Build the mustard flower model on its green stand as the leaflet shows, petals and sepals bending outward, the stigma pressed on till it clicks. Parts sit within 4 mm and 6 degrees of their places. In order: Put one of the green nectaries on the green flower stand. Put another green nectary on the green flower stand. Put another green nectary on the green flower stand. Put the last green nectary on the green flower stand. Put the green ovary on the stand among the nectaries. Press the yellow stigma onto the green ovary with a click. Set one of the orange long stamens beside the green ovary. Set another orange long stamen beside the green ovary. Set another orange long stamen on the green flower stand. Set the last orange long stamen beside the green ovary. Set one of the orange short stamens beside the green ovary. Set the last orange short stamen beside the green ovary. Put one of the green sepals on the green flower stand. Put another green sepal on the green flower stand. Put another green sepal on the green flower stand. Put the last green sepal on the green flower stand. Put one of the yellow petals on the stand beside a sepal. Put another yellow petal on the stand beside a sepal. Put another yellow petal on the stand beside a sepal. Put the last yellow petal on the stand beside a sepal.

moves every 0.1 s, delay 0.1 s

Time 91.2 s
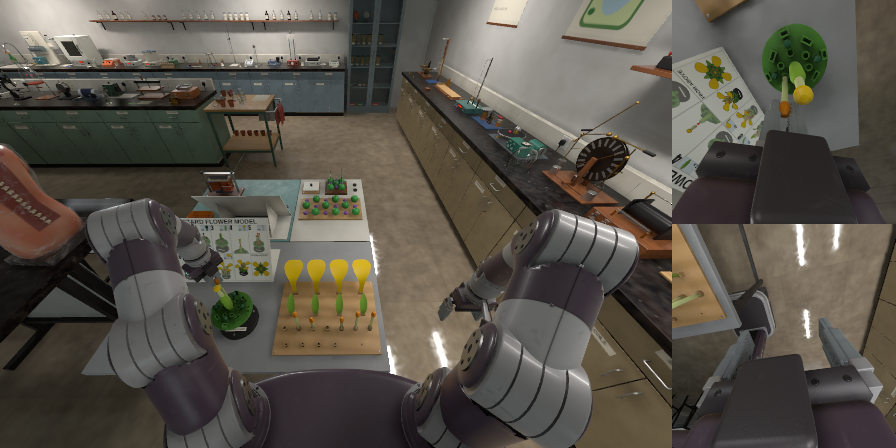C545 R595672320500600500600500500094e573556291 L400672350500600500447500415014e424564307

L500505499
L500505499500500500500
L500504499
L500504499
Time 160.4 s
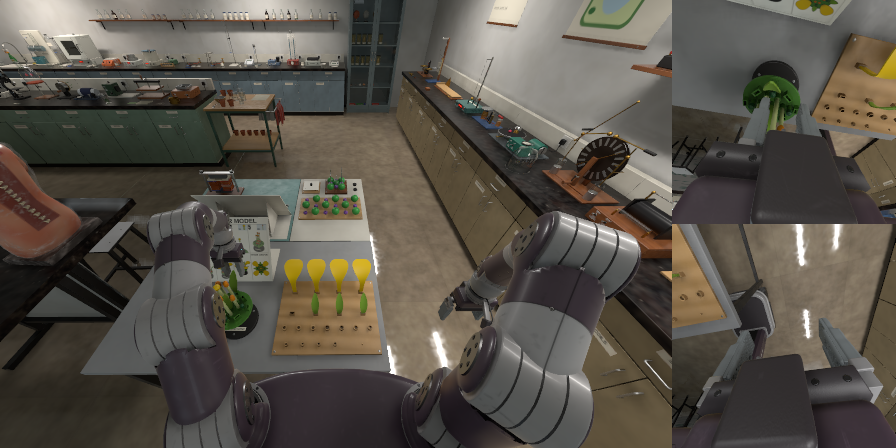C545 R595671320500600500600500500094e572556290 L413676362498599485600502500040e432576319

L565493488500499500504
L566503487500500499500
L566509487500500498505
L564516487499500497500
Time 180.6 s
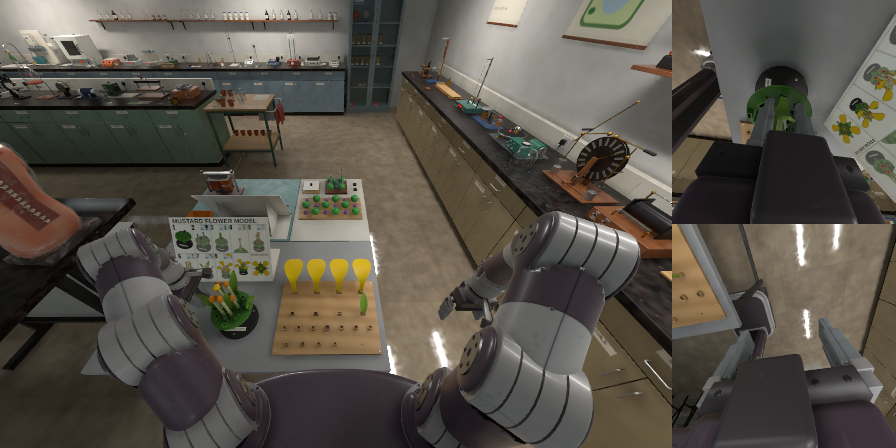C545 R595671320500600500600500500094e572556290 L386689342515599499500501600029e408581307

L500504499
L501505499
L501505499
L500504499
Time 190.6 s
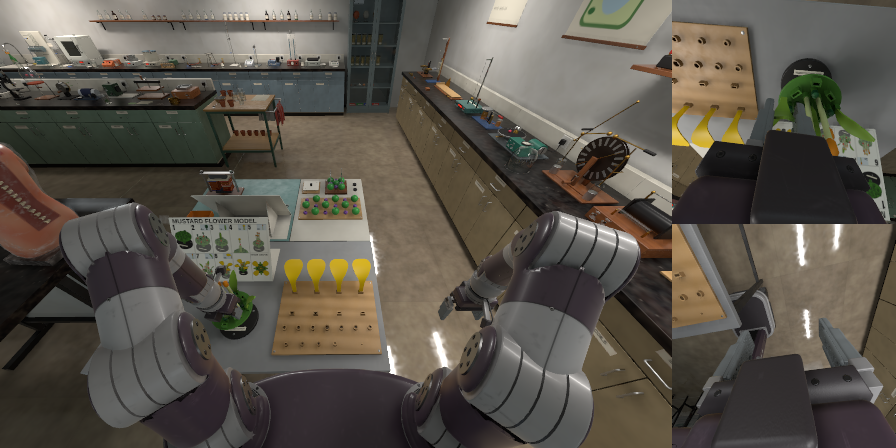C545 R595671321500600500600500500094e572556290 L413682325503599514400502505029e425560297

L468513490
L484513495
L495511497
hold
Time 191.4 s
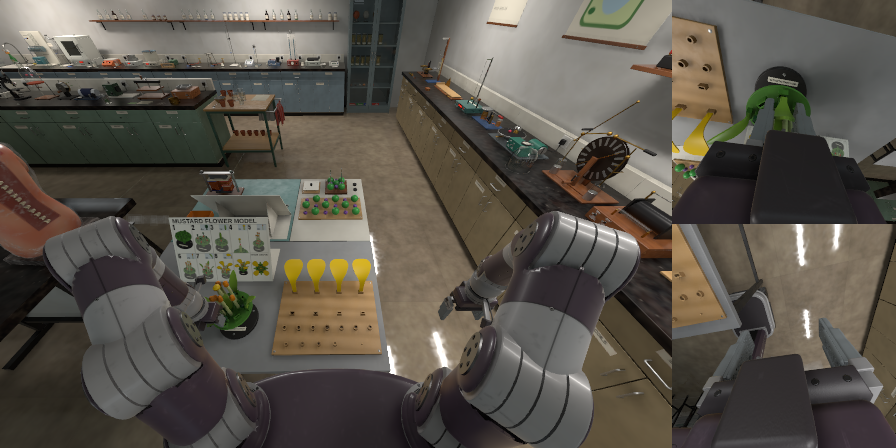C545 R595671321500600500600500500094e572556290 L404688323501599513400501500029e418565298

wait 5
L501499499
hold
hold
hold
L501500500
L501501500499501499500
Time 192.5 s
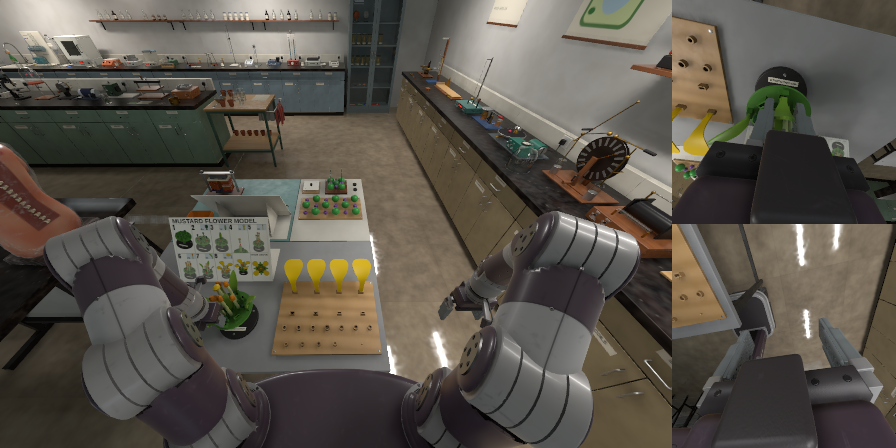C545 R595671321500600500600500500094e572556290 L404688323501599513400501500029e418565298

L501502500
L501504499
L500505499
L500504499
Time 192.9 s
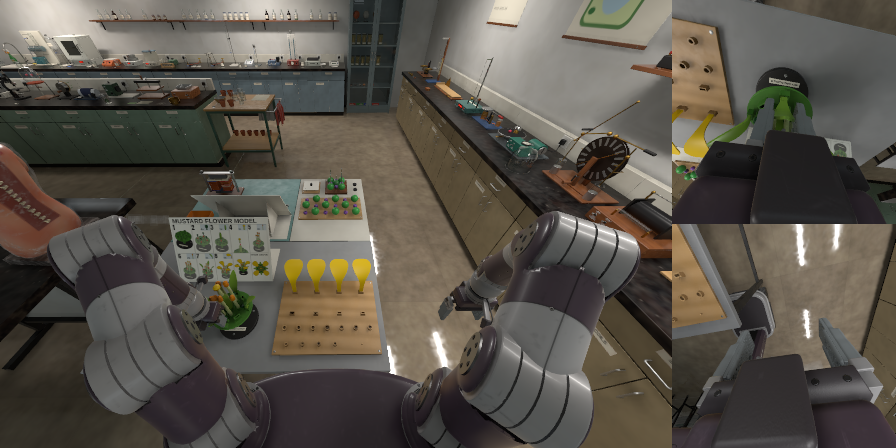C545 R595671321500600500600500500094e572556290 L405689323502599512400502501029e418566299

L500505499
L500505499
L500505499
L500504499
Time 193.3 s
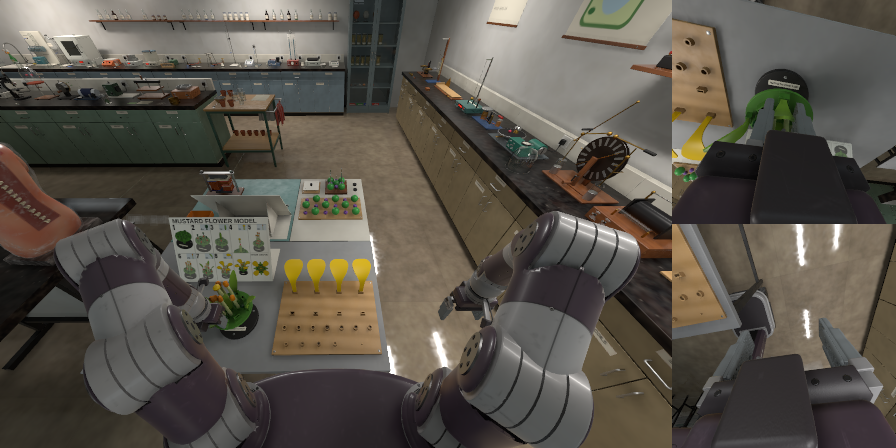C545 R595671321500600500600500500094e572556290 L405692323502599512400502501029e417568299

L501503499
hold
hold
L500500499500500499511
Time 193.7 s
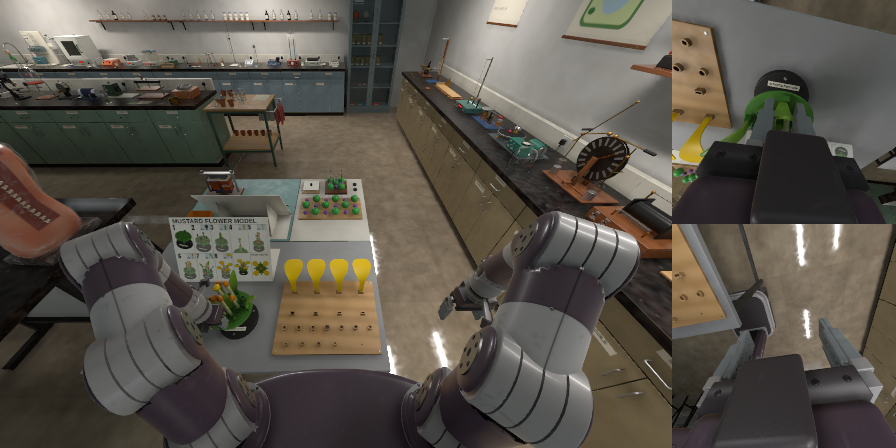C545 R595671321500600500600500500094e572556290 L405693323501599512400501501029e417570300

hold
hold
hold
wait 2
L500487497
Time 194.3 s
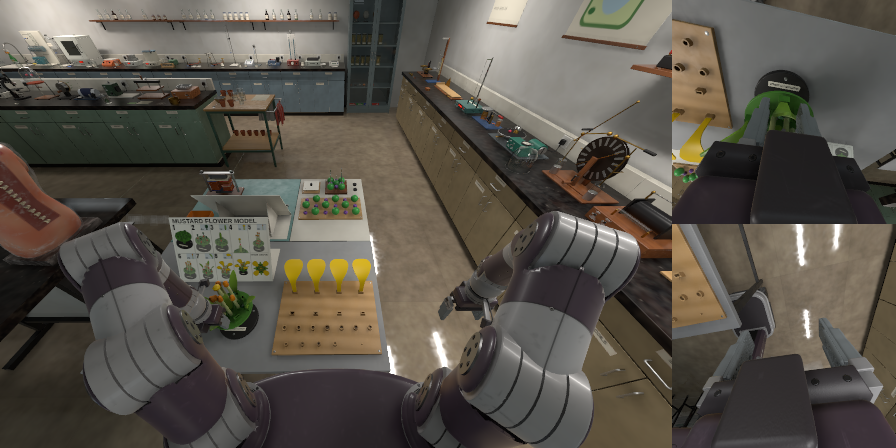C545 R595671321500600500600500500094e572556290 L405694323502599512400502501040e417570300

L500473496500501501500
L502458497501509502500
L505447499501520503500
L511443505501532505500
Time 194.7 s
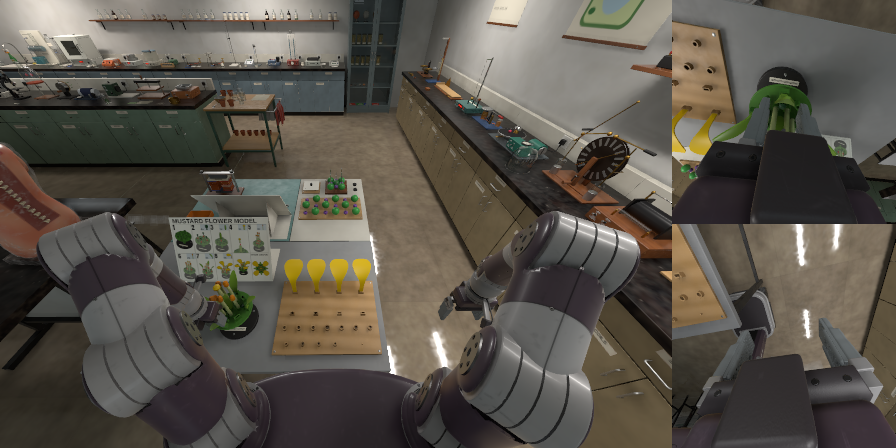C545 R595671321500600500600500500094e572556290 L405683322501599513400501506040e420561296

L517448513500541507503
L523460523500545507500
L526472531501546507509
L528484534501547507500
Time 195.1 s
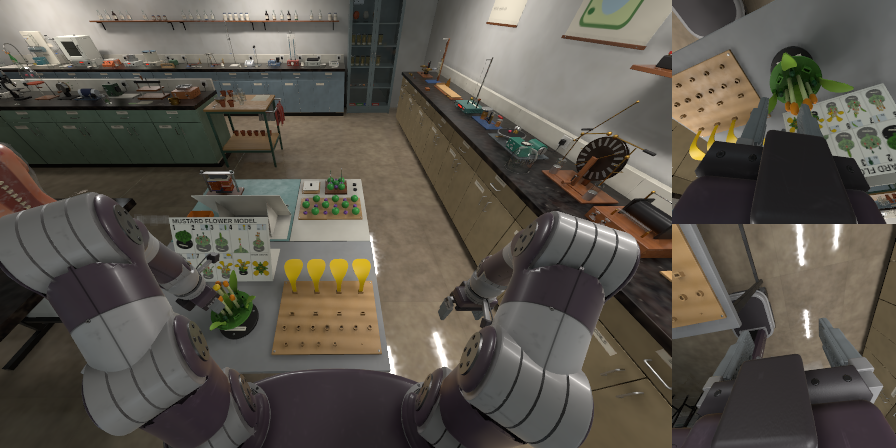C545 R595671321500600500600500500094e572556291 L413661330499599514424490564052e435546288

L529494534501547507512
L528500534502547507500
L527504534502547507512
L527508533502547508500
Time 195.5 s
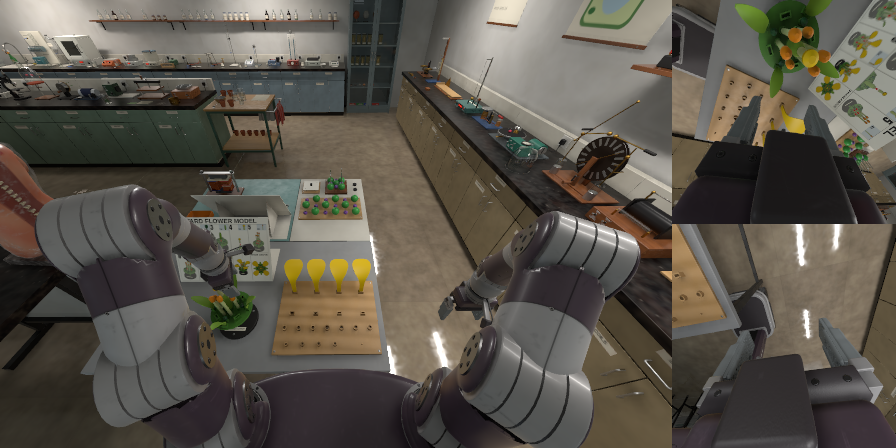C545 R595671321500600500600500500094e572556290 L423659342498599516475484596064e440547292

L527511533502546508509
L526513533503546508500
L526516532503546509500
L527518533503546509500
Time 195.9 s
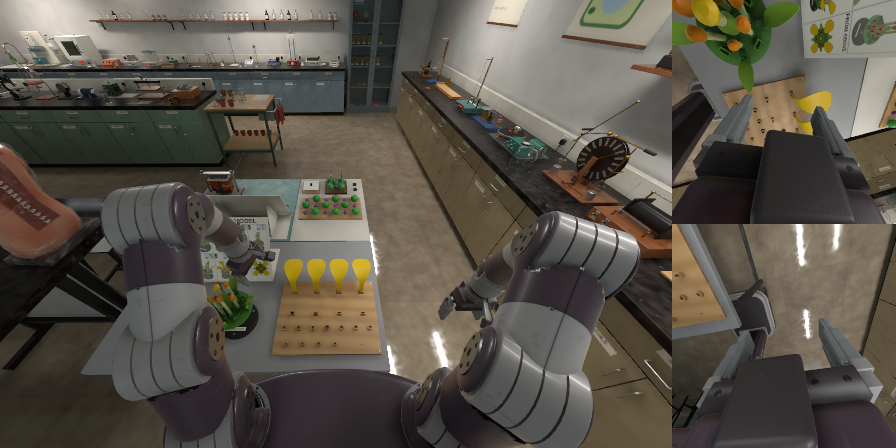C545 R595671321500600500600500500094e572556290 L434663357498598519543483589085e444553302

L527521534503546510500
L528526536503546510500
L530531537503544510503
L529536536502537508500
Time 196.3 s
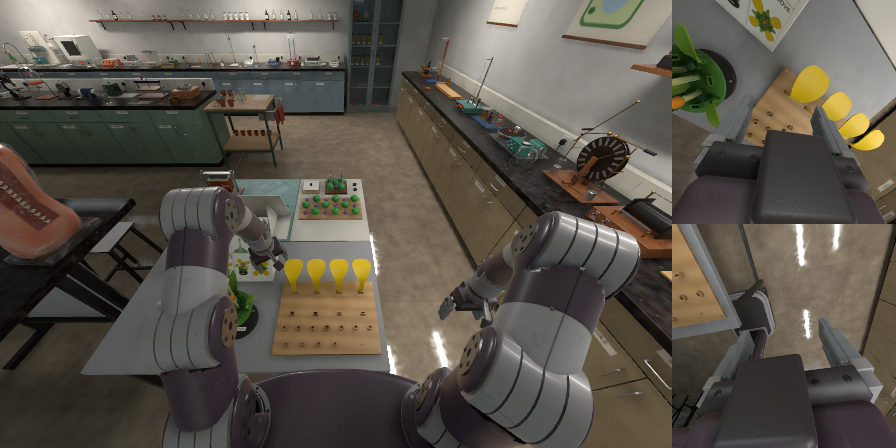C545 R595671320500600500600500500094e572556290 L446673371499597523591492541085e449563314

L526539533502528506500
L517536522502515503500
L509529510502505501500
L504520503
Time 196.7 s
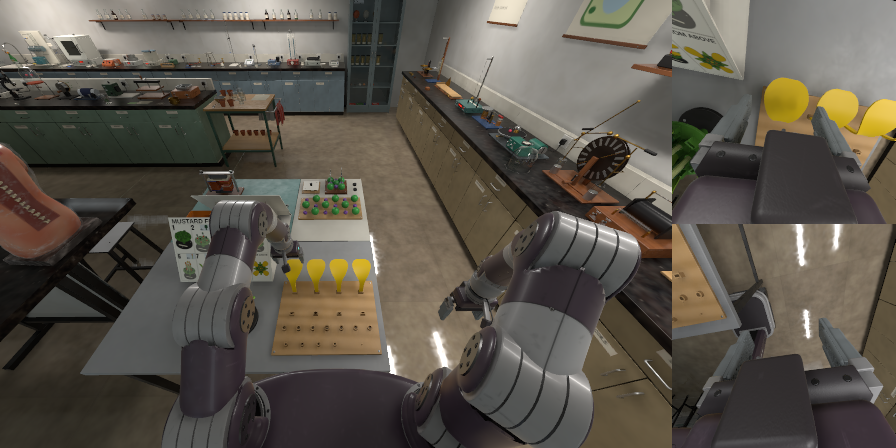C545 R595671320500600500600500500094e571556289 L456689384499597525600500501088e455579326

L501512500
L500505499
hold
hold
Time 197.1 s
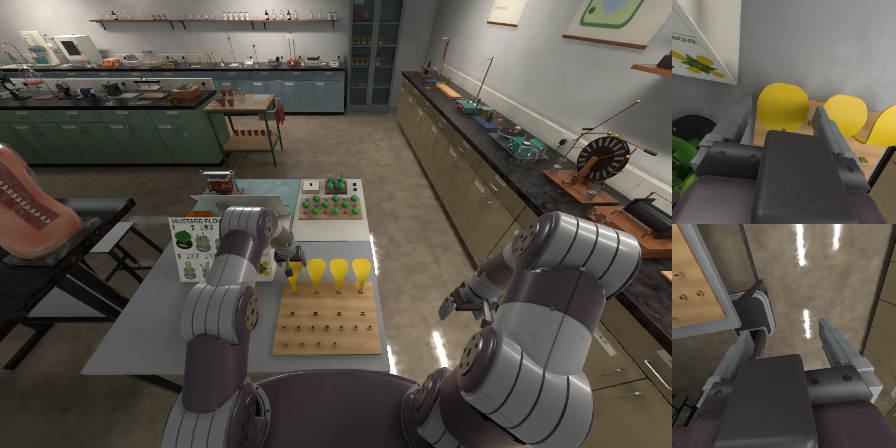C545 R595671320500600500600500500094e572556290 L457695385500597526600500500088e455584328

hold
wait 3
L499507499
L499514499500501500500
L500513499
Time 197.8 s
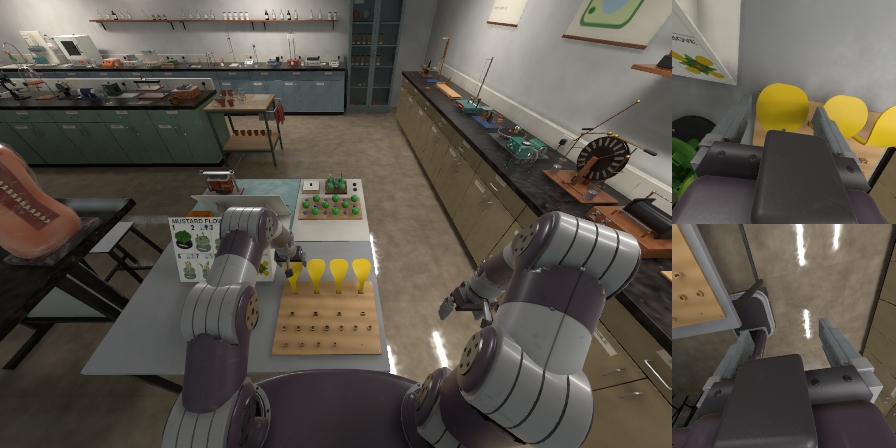C545 R595671320500600500600500500094e572556290 L457698385500597526600500500088e455586329

L500508499
hold
hold
hold
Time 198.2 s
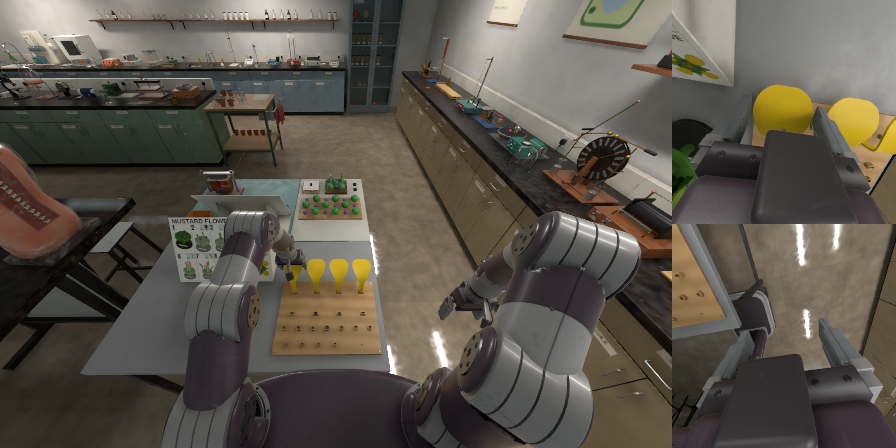C545 R595671320500600500600500500094e572556290 L457701385500597526600500500088e455588330

L499499499501500500460
L499500499501500500460
L500500499500500500460
L500500499500500500490
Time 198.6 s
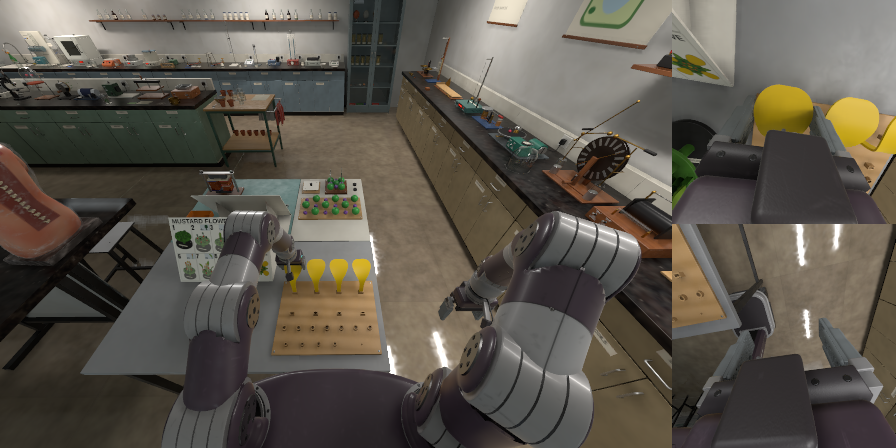C545 R595671320500600500600500500094e572556290 L457701385500596527600500500077e455588330

L499499499500500500490
L499499499500500499490
hold
hold
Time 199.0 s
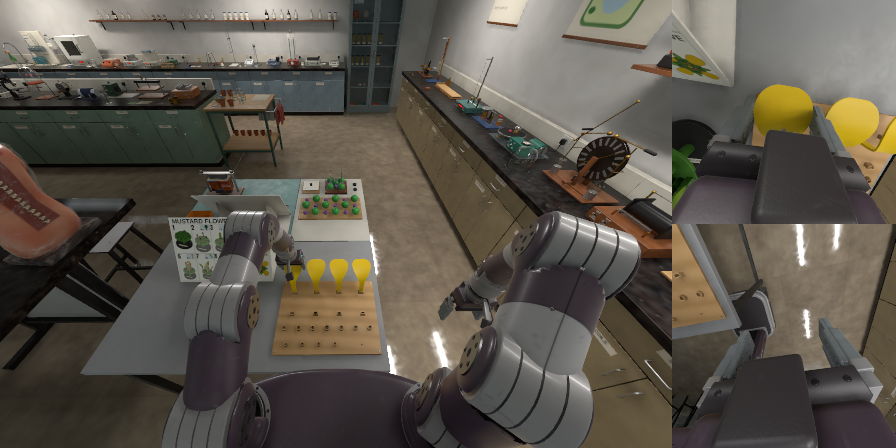C545 R595671320500600500600500500094e572556290 L457701385500596526600500499077e455588330

hold
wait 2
L500497499
L500494499
L500490499
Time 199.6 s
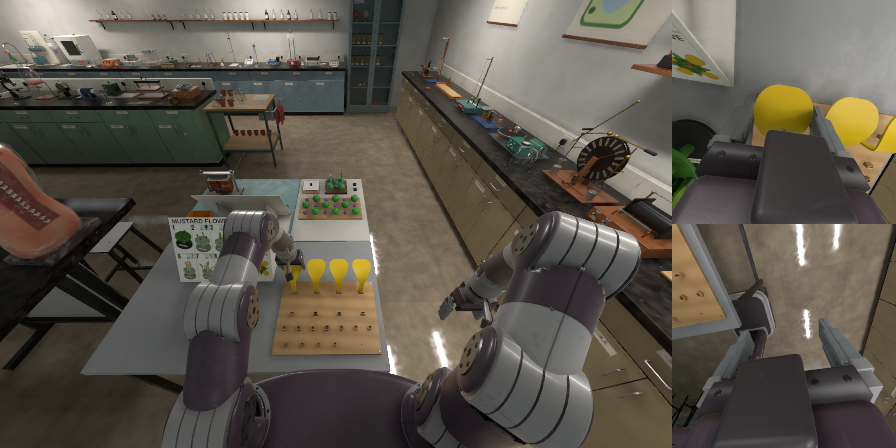C545 R595671320500600500600500500094e572556290 L457700385500596526600500500077e455588330

L500486499
L499478499
L498469499
L493455498
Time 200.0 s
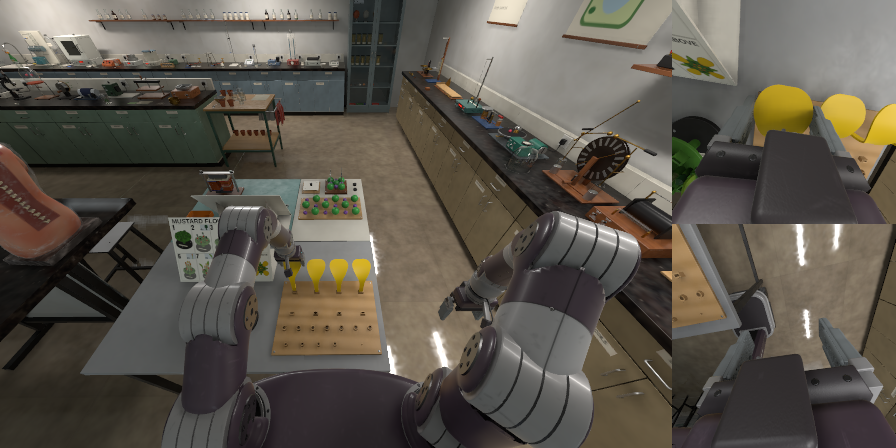C545 R595671320500600500600500500094e572556290 L457693385500596527600500499077e455583328

L486444497
L473442495500498500500
L461447493499496500500
L450457491499490500500
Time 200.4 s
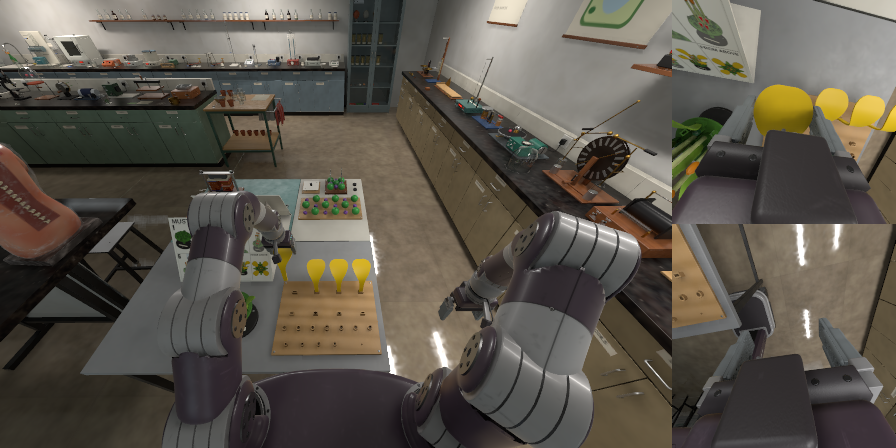C545 R595671320500600500600500500094e571556290 L447668384500596527600499502077e449565317

L442467490500484500500
L436476489501479501500
L433484487501476501500
L432492484500475501500
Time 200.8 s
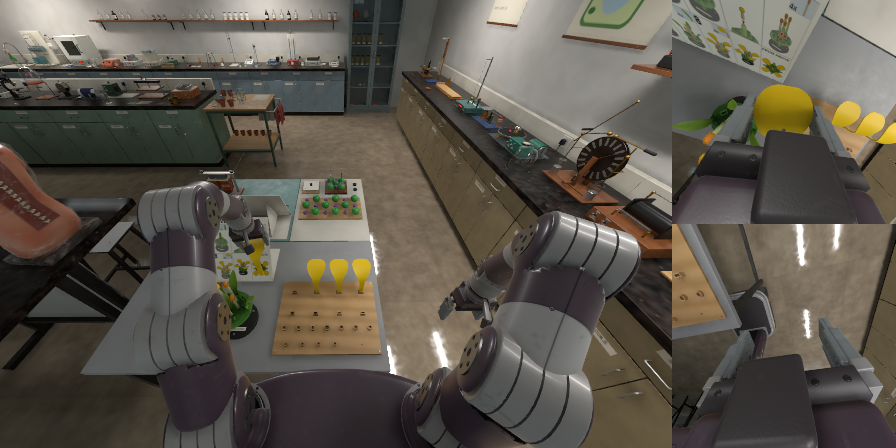C545 R595671320500600500600500500094e572556290 L425658380494596527597499525077e442560311

L432498483500475501500
L433506480501475501500
L437513477501477501500
L448520475500482501500
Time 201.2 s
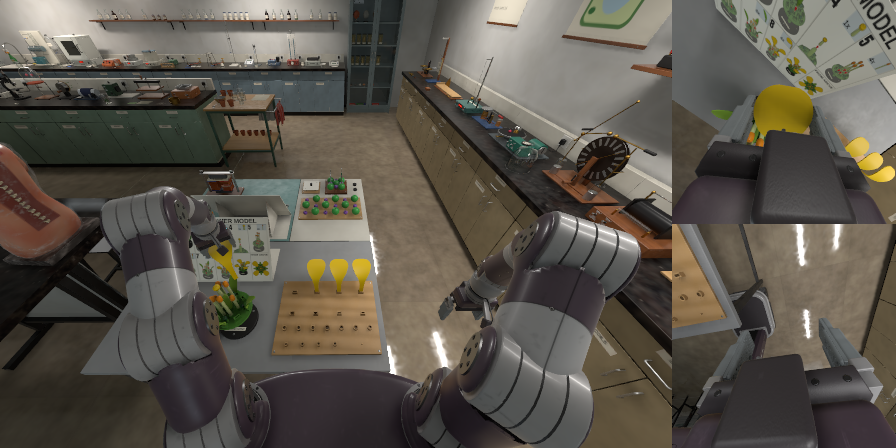C545 R595671320500600500600500500094e572556290 L397658373485596524582499558077e430561309

L461525474500487501500
L481525477500492501500
L497522481
L502517488500499501500
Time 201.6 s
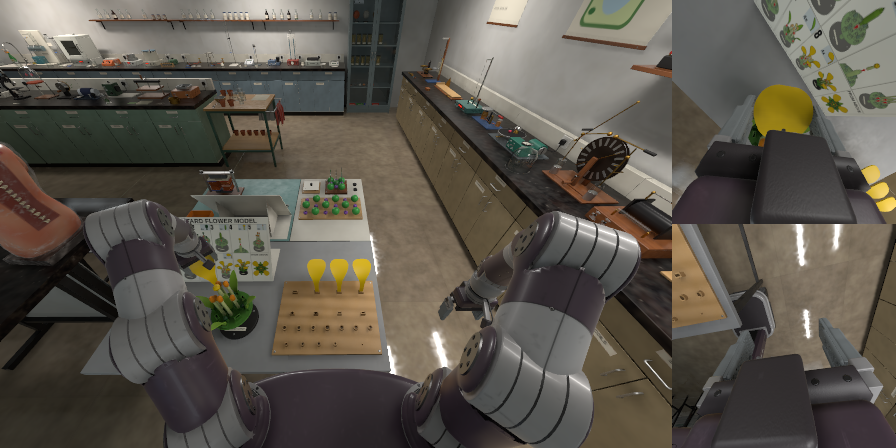C545 R595671320500600500600500500094e572556290 L384669364481596521571499570077e422566308

L502512495
hold
hold
hold
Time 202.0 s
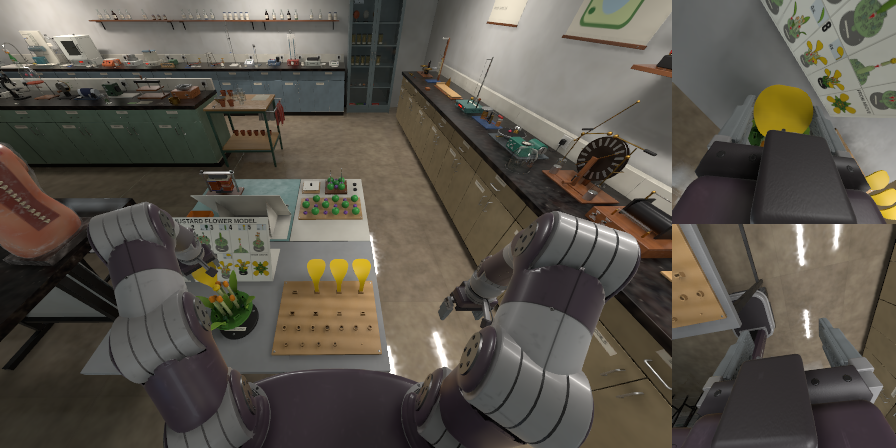C545 R595671320500600500600500500094e572556290 L384673362480596521571500570077e421567309

hold
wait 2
L500500499
hold
L500499499
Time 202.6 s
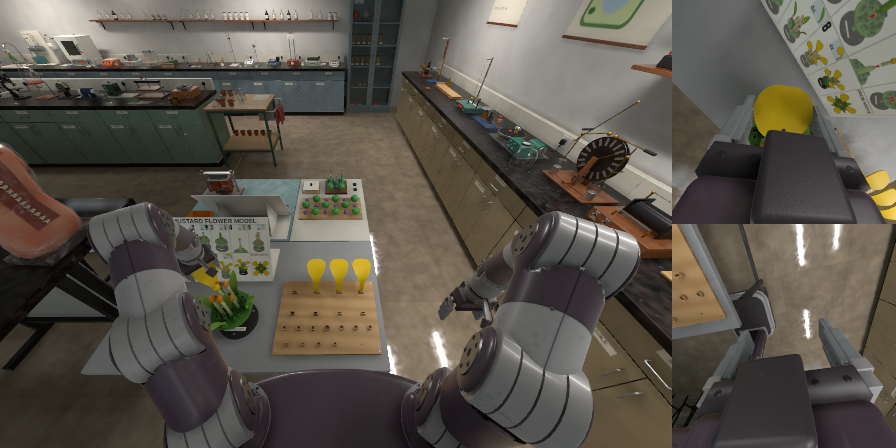C545 R595671320500600500600500500094e572556290 L384673362480596521571500570077e421567309

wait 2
L500500499
L501502499
L501503499
L500504499
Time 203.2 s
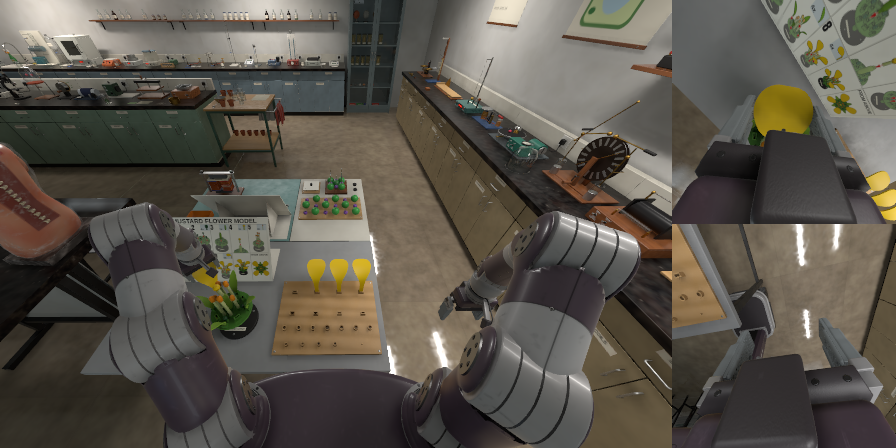C545 R595671320500600500600500500094e572556290 L384674362480596521571500570077e421568309

L500504498
L500504499
L500504499
L500504499
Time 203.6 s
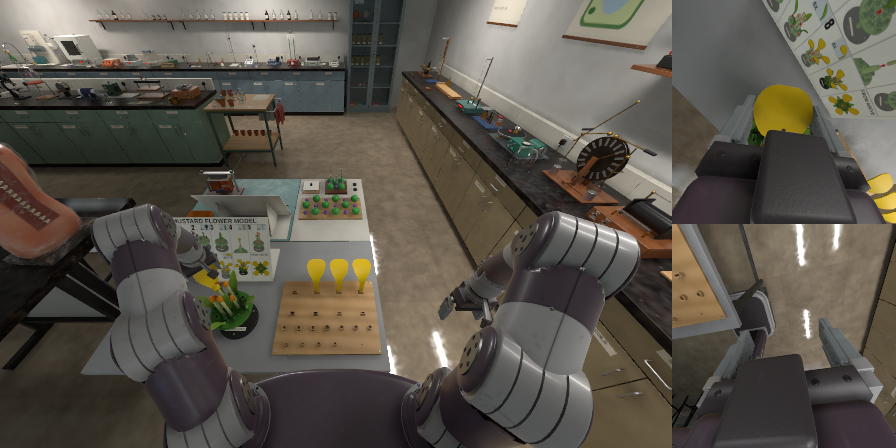C545 R595671320500600500600500500094e572556290 L384676362480596521571500570077e420569310

L501504499
L501504499
hold
hold
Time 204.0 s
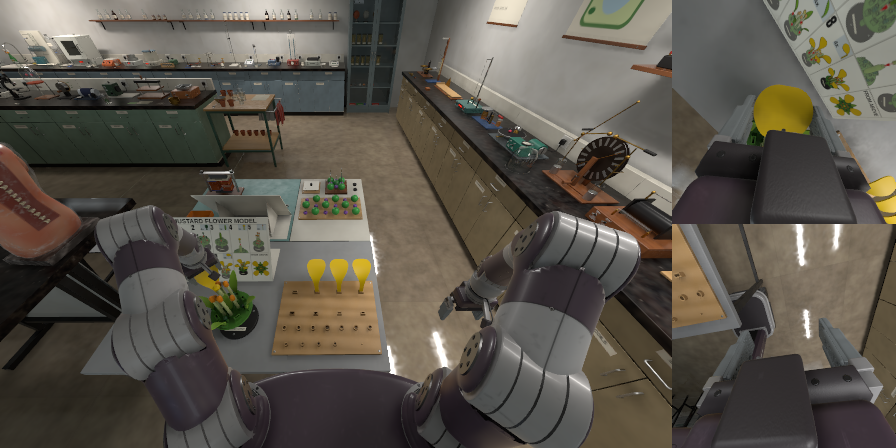C545 R595671320500600500600500500094e572556290 L384678362480596521571500570077e420571311

hold
L500499499500500500511
hold
hold
hold
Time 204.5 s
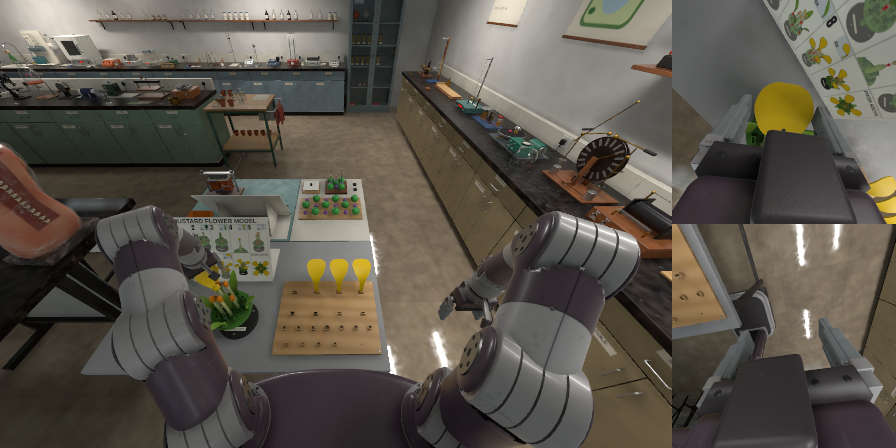C545 R595671320500600500600500500094e572556290 L384678362480596521571500570088e420571311

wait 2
L501489499
L503480500
L512478502500501500500
L524482505500503499500
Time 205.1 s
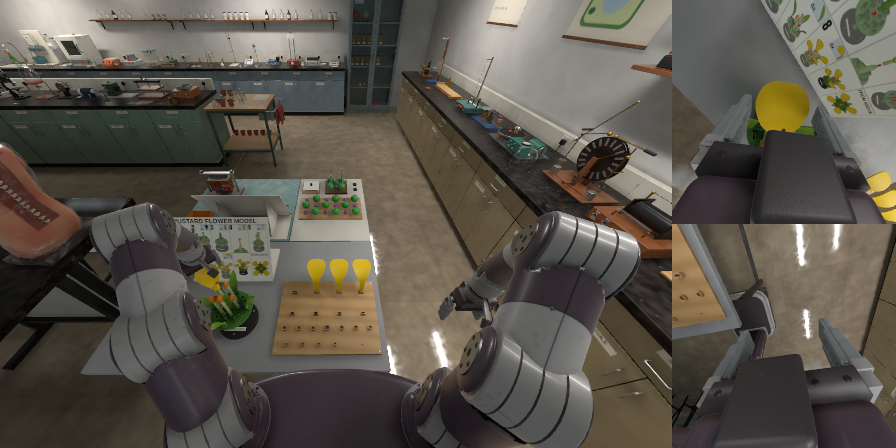C545 R595671320500600500600500500094e572556290 L385673362480596521571500570088e421568309

L541488510501507499500
L554494513500511499500
L561499515500514499500
L563503515499516499500
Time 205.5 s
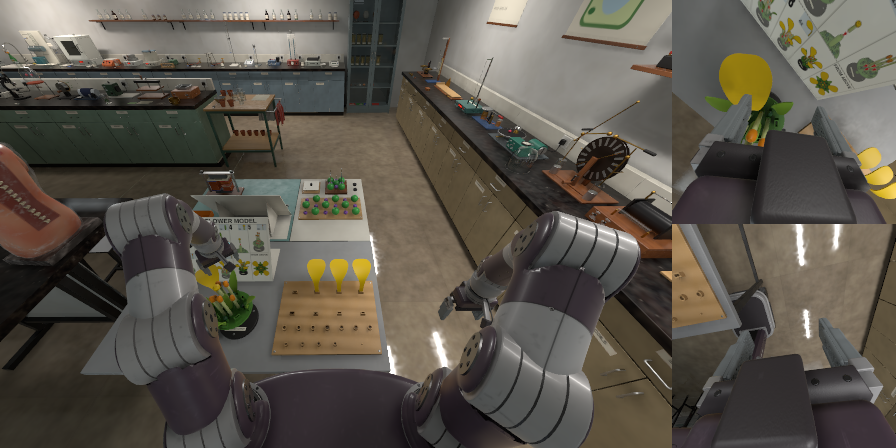C545 R595671321500600500600500500094e572556290 L404669367483596523579499561088e430563309

L563506514499517500500
L563508515499518500500
L563510515499519500500
L563512514499519500500
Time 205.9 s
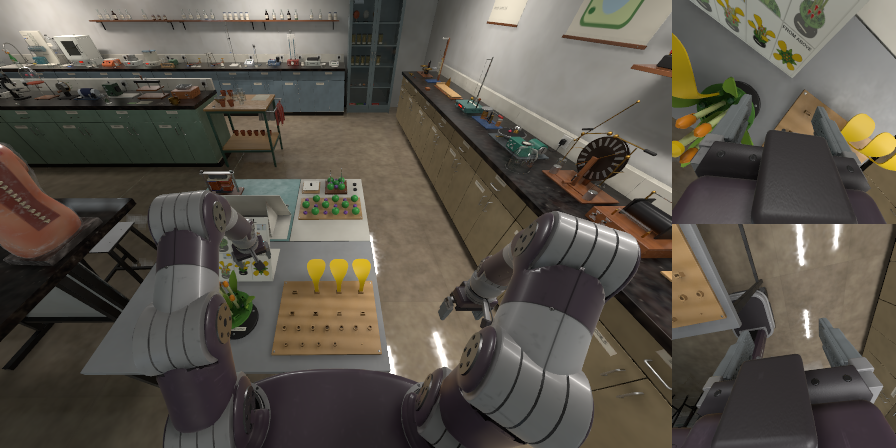C545 R595671320500600500600500500094e572556290 L430672374488596525592501540088e442563313

L562515514499518499500
L562516514500517499500
L561518514500516499500
L559520513500514499500
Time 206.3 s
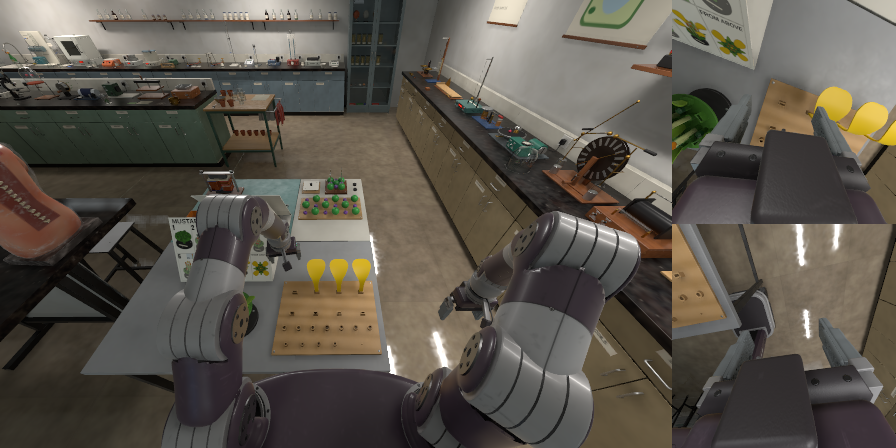C545 R595671320500600500600500500094e572556290 L457678380494596526599502515088e455569319

L555523512500511499500
L547525510500508498500
L531524507
L515522503
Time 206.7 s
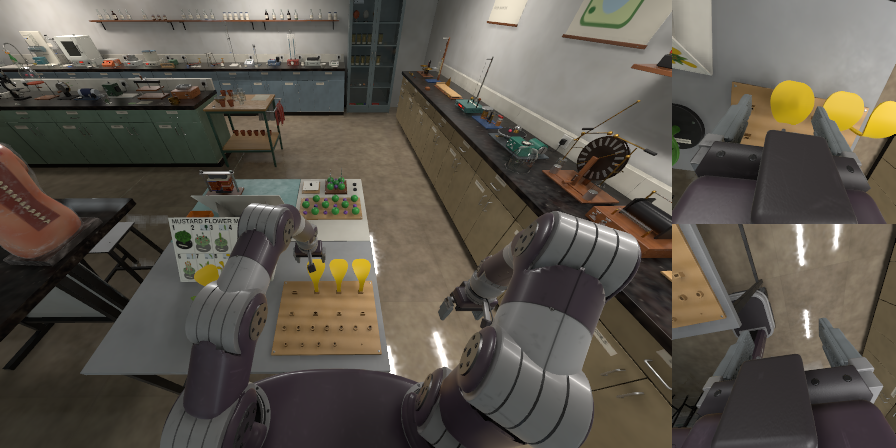C545 R595671320500600500600500500094e571556290 L478689385499597525600501501088e467579324

L505517501501501499500
L501512500
L499506499
hold
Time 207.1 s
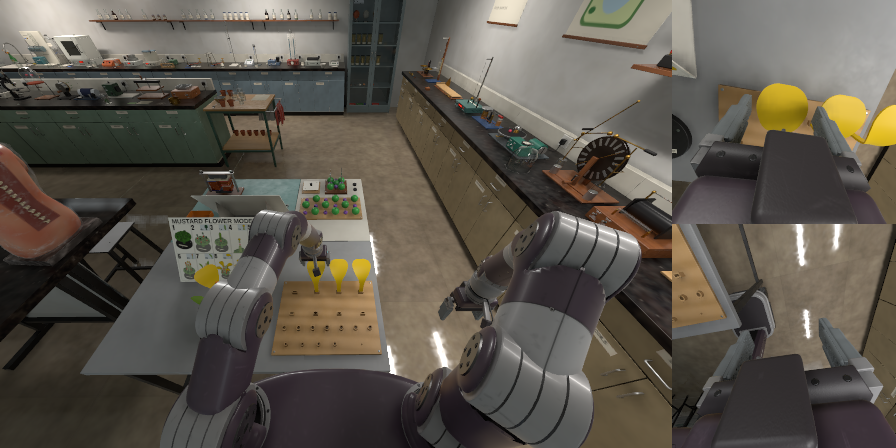C545 R595671320500600500600500500094e572556290 L481695385500597526600500500088e470586327

hold
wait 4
L498499499
hold
hold
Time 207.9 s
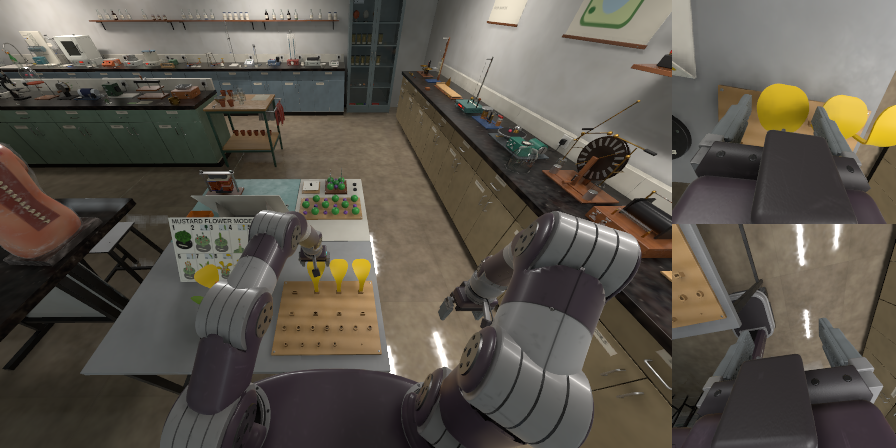C545 R595671320500600500600500500094e571556290 L480695385500597526600500500088e470586327

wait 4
L500507498
L500514498
L500513499
L499507499
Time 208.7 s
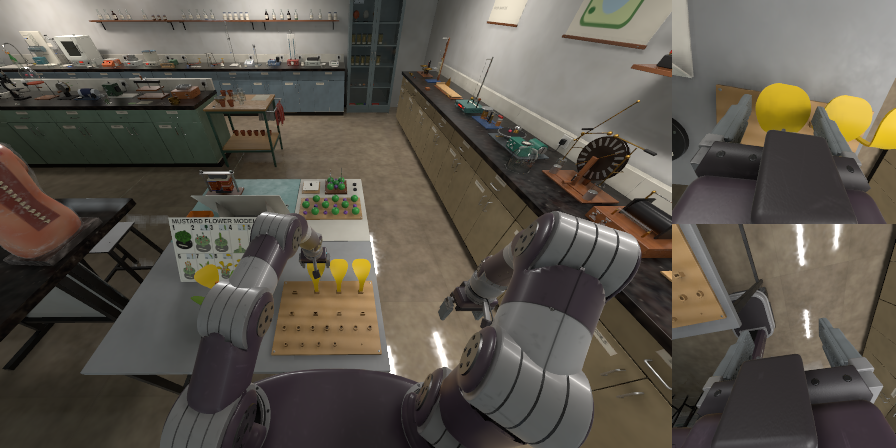C545 R595671320500600500600500500094e571556290 L481699385500597526600500500088e470589328

L499502499
hold
hold
L500500499501500500460
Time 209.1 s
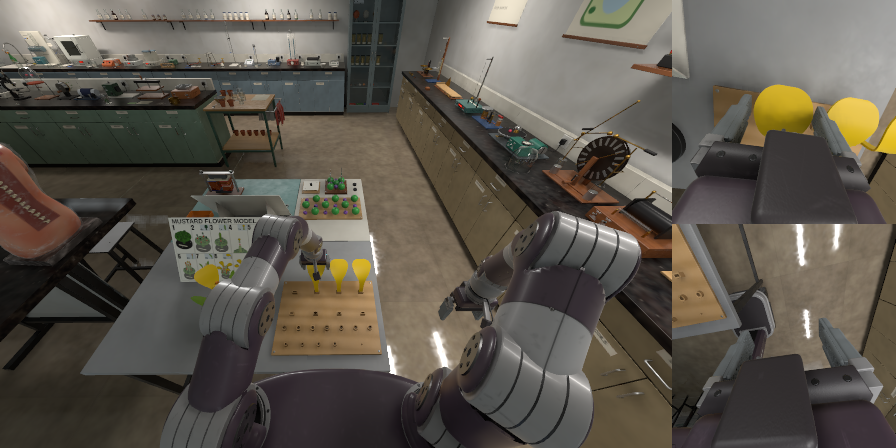C545 R595671320500600500600500500094e572556290 L481701385500597526600500500088e470590328

L500500499501500500460
L499499499500500500460
L499499499500500500490
L499499499500500500490
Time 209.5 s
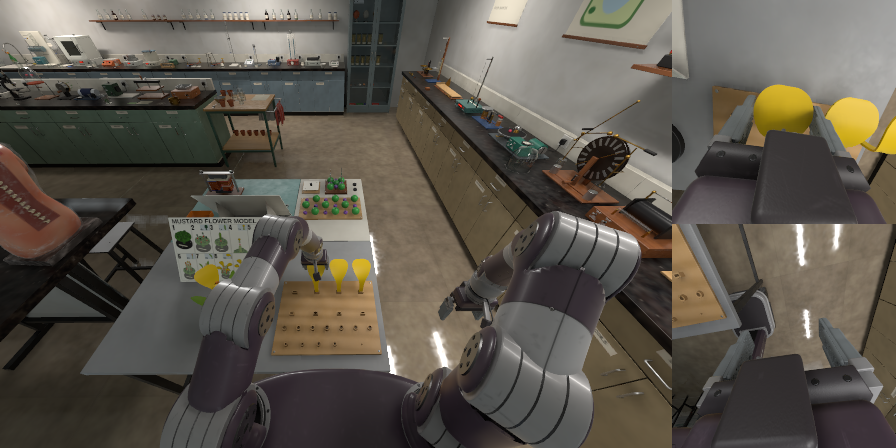C545 R595671320500600500600500500094e571556290 L481701385500596526600500500077e470590328

L499499499500500500490
hold
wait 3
L499496499
L499494499
